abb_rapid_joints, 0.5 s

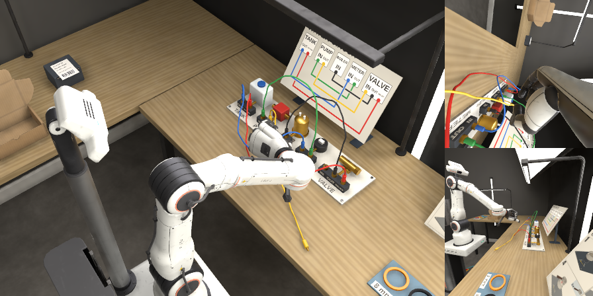R joints 2 0 125 -78 -76 10, 576 213 163, 76 45 -47, -51 86 2, 9, tips 25 45 155, 25 89 157, 9 62 105, -14 57 94, -30 56 85. Torso joints 429. Base. Camera -172 -608 1373, 36 55 -75, 81 -58 -3
MoveAbsJ [2.0,0.5,125.1,-77.7,-76.1,9.8], vmax, fine, tool0;
g_MoveTo 9.4;
Set_thumb [24.5,44.6,154.6];
Set_index [24.9,88.9,156.6];
Set_middle [9.0,61.7,105.4];
Set_ring [-14.3,57.2,93.7];
Set_little [-30.0,55.6,84.8];
Set_torso [428.7];
Set_base [0.0,0.0,0.0];

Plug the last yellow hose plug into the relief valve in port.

MoveAbsJ [6.6,8.3,101.5,-111.3,-103.9,46.6], vmax, fine, tool0;
g_MoveTo 9.2;
Set_thumb [24.8,44.6,155.2];
Set_index [24.9,88.5,156.4];
Set_middle [8.9,61.8,105.7];
Set_ring [-14.2,57.4,93.7];
Set_little [-30.0,55.6,84.1];
Set_base [-0.1,0.0,0.0];
